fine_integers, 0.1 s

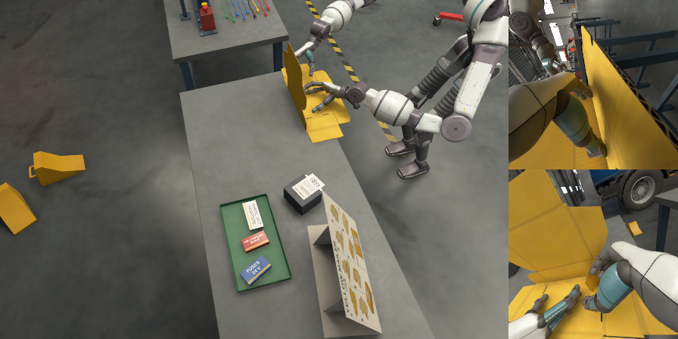R 753 -125 870, 11 78 -62, 98 -17 -5, 55, tips 21 20 153, 30 96 155, 6 96 154. L 758 20 817, 90 -3 -44, 0 100 -8, 117, tips 18 11 151, 30 -124 155, 6 -130 154. Base. Camera 1248 1320 2149, -7 -58 -81, -97 22 -8
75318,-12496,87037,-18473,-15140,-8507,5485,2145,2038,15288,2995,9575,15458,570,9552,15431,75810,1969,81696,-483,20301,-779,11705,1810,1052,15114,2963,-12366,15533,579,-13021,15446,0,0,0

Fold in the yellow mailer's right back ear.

76955,-9044,86889,-18428,-15250,-8527,5471,2162,2027,15288,2940,9474,15442,565,9593,15435,75997,2231,80569,-401,20447,-545,10199,2612,741,15258,3563,-11286,15757,582,-13019,15446,2,1,1
